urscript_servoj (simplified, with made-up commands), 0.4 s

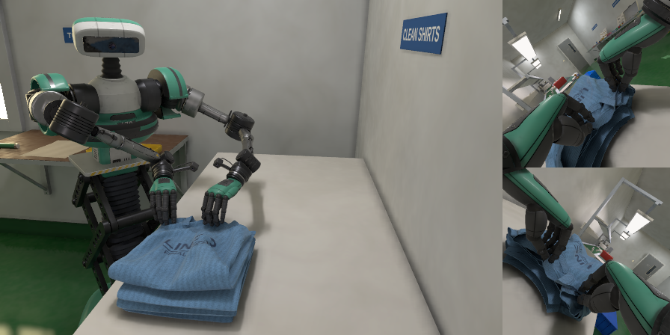R joints 99 6 -124 112 37 -109 142, 443 -28 78, 42 -22 -88, 78 -40 48, 0, tips 16 38 126, 22 53 126, 1 51 127, -13 47 122, -27 49 109. L joints 59 45 -66 88 113 -43 -59, 526 54 79, 9 -37 -93, -24 90 -38, 0, tips 17 -47 122, 25 -56 126, 3 -53 124, -13 -49 122, -28 -51 109. Torso joints 264. Base. Camera 1367 -512 589, -72 62 -32, 65 76 0
right: servoj([1.7206, 0.0976, -2.1695, 1.9535, 0.6421, -1.9093, 2.4697])
right: rq_move(255)
right: set_thumb([0.016, 0.038, 0.126])
right: set_index([0.022, 0.053, 0.126])
right: set_middle([0.001, 0.051, 0.127])
right: set_ring([-0.013, 0.047, 0.122])
right: set_little([-0.027, 0.049, 0.109])
left: servoj([1.0295, 0.7819, -1.1531, 1.5431, 1.9671, -0.7542, -1.0357])
left: rq_move(255)
left: set_thumb([0.017, -0.047, 0.122])
left: set_index([0.025, -0.056, 0.126])
left: set_middle([0.003, -0.053, 0.124])
left: set_ring([-0.013, -0.049, 0.122])
left: set_little([-0.028, -0.051, 0.109])
set_torso([0.264])
set_base([0.000, 0.000, 0.0000])

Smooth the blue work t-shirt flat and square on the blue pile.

right: servoj([1.7370, 0.1251, -2.1755, 1.9422, 0.6587, -1.8526, 2.4547])
right: set_thumb([0.019, 0.078, 0.105])
right: set_index([0.018, 0.030, 0.115])
right: set_middle([0.005, 0.038, 0.120])
left: servoj([1.0278, 0.7800, -1.1533, 1.5396, 1.9679, -0.7542, -1.0387])
left: set_thumb([0.019, -0.072, 0.107])
left: set_index([0.019, -0.036, 0.117])
left: set_middle([0.004, -0.045, 0.120])
left: set_ring([-0.013, -0.050, 0.121])
set_torso([0.265])
set_base([0.000, 0.000, 0.0003])
